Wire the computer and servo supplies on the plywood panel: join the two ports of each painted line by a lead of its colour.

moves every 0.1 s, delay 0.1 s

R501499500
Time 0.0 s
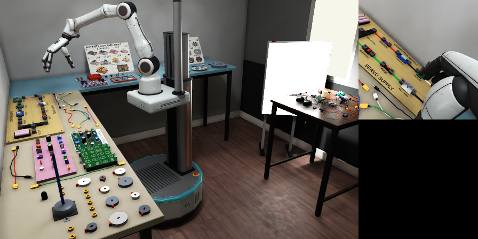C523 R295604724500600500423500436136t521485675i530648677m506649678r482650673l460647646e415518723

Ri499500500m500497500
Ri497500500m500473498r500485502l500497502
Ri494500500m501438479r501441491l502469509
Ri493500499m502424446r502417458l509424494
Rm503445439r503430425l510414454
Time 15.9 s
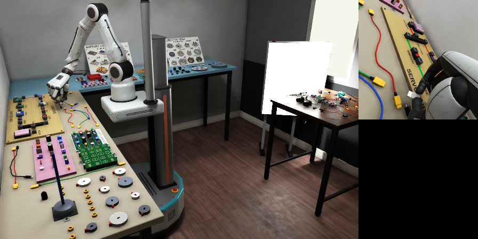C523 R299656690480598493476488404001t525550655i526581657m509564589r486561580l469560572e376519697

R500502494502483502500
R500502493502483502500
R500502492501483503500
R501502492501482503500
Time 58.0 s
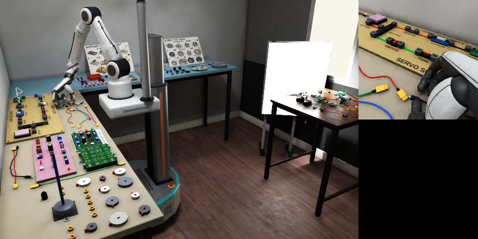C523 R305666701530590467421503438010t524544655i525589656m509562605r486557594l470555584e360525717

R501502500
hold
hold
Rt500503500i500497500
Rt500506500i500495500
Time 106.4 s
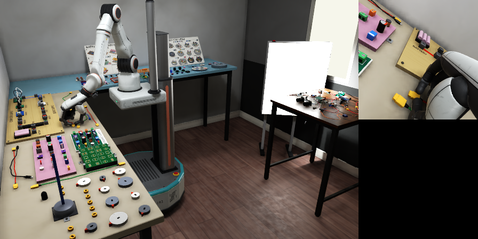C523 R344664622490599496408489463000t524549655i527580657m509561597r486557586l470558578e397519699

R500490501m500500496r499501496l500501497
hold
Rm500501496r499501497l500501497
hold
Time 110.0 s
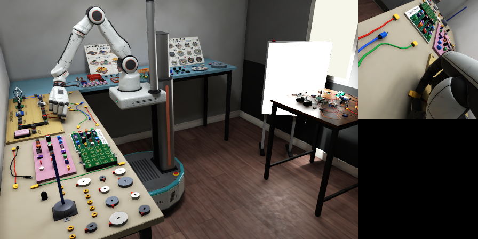C523 R319666643485598487546495411004t524547655i526582657m509564589r486560580l469559572e366526710

R498500500509498483500
R499499500509498483500
R499500500509498483500
R499501500507499488500
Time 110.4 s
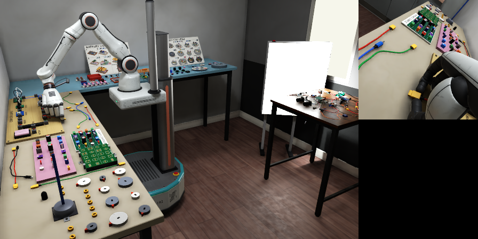C523 R319666644510599502548497412005t525546655i526583657m509564589r486560580l469559572e356534705

R499502500503499495500
Rt498498501
hold
Rt497498501
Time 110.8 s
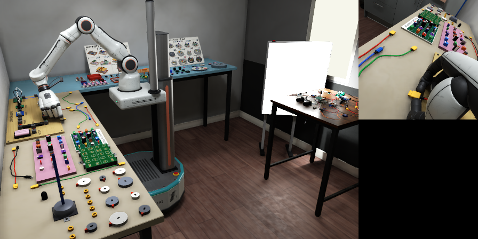C523 R319667644517598508549499413005t526547655i526583657m509564589r486560580l469559572e354536703

Rt496498501
Rt496501501m500499504r500499503l500499503
Rt498506500i500495500m500498516r500498514l501496512
Rt498502500i499500500
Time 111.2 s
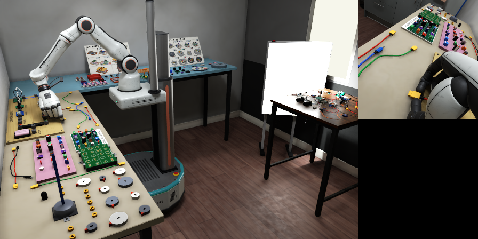C523 R319667644517598508549499413005t526547655i526583657m509563592r486559582l468558574e354536703

Rt499508497i500494497m500500508r500499507l501499506
Rt500514493i502488492m500501497r500501497l501501497
Rt501518491i504483490m500500495r500500496
Rm500500495r500500496l501501496
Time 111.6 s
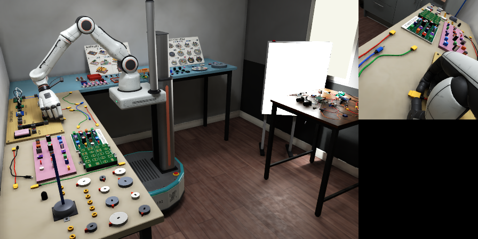C523 R319667645517598508549499413000t526550654i527581656m509562600r486558589l470556580e354536704

R501500498m500500496r500500496l501501497
R501497498500500500500t500517493m500500496r500501496l501501497
R501494498m500500496r499501496l500501497
R501490499m500500496r499501496l500501497
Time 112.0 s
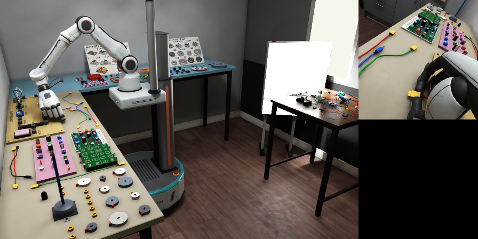C523 R319666644517598508548499412000t524550654i530580656m509562595r486558585l470558576e355536703

R501491500t502514494i499486493m500500496r499501496l500501497
Rt503510496i498490495m500500496r500501496l500501497
R501498500t503507497i498493497m500501497r500501497l500501497
Rm500502498r500502498
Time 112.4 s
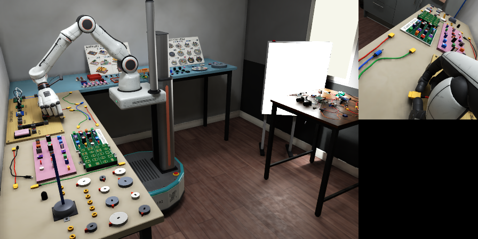C523 R319664644517598508549499413001t525550654i526581656m509562590r486559580l469559572e356535704

hold
Rr499502500
hold
hold
hold
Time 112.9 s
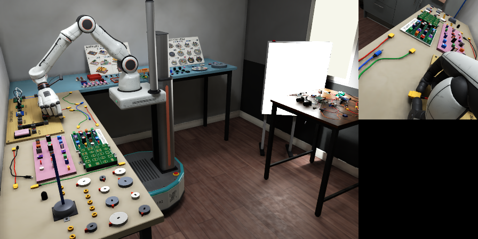C523 R319663644517598508549499413002t525550654i526581657m509564589r485561579l469559572e356535704

R501488501499500501500
R500475501498500503500
R495466502496500507500t501508497i502492496l500500501
R488465504493499510500t501507497i501493496
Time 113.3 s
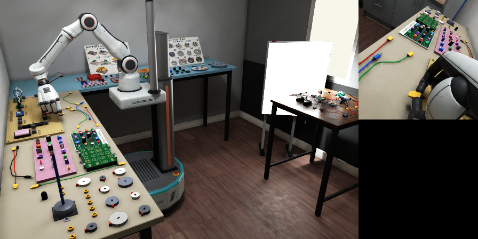C523 R318655644512599505549498413002t525550654i526581657m509564589r485561579l469559572e361529707

R478472506491499513500
R471481506491500515500t501508497i501492496l501500500
R468488506491500515500t501510496i502490495
R466490506491500516500t501508497i502492496
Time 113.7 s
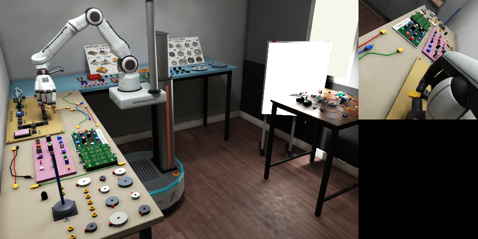C523 R303645645488599488550496414002t525550654i526581656m509564589r485561580l468560572e367524714

R465493507491500516500
R465494507490500516500t502510496i502490495
R465495507491500516500t502512495i502488494
R464496506491500517500t502514495i502487493
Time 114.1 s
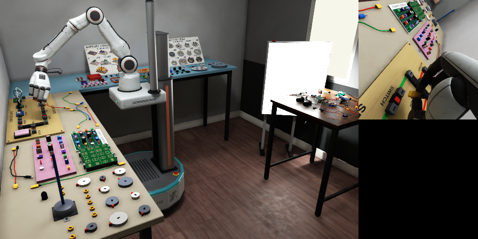C523 R286642646465590475551496414001t525550654i526581656m509564589r485561580l468560572e366524717

R464497506491500517500t502515494i502485492
R464498506491500517500t502517493i503484491
R463499506492500518500
R463501506492501518500t501518492i503483491
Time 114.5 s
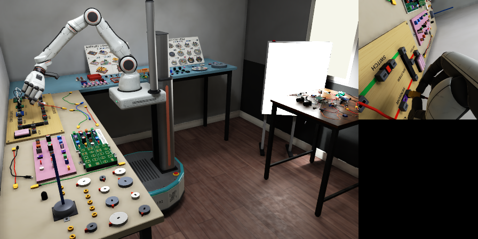C523 R268641648445575464552497415000t525551654i529581657m509564589r485561580l468560572e361526720

R463503506492501517500t502517492
R464507505492500517500
R471514504494500513500
R480520503496501509500
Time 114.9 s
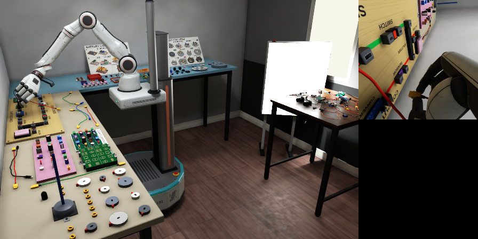C523 R254644649432560457552499415000t524551654i526581656m509564589r485561580l468560572e352532720

R490521501497500506500
R498517500499500503500
R501509500
hold
